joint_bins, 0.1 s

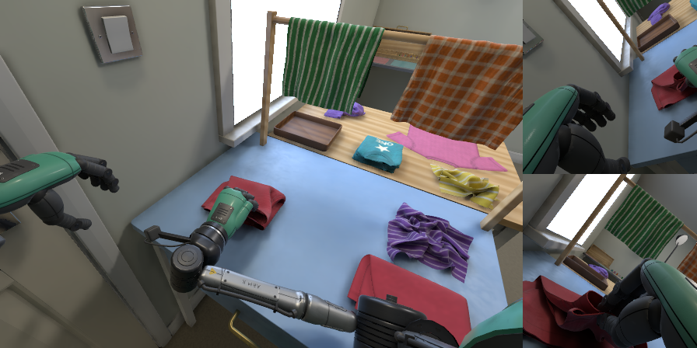R joints 32 15 -57 100 -57 -103 81, 531 -134 856, 53 -49 -69, 50 -48 72, 0, tips 16 36 123, 21 49 125, 4 46 125, -12 47 122, -27 49 109. L joints 52 67 -39 135 58 -53 27, 474 117 995, 29 -20 -94, -75 56 -35, 50, tips 15 -14 125, 21 -80 126, 4 -79 125, -13 -80 122, -28 -82 109. Torso joints 221. Base. Head -20 32. Camera 151 -31 1281, 71 -29 -64, -34 -94 5

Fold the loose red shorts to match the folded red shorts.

125 126 128 125 122 130 131 1 128 128 128 128 128 128 128 128 128 128 128 128 128 128 128 128 128 128 128 128 128 128 133 128 128 128 128 128 128 128 128 128 128 128 128 128 128 128 128 128 128 128 128 128
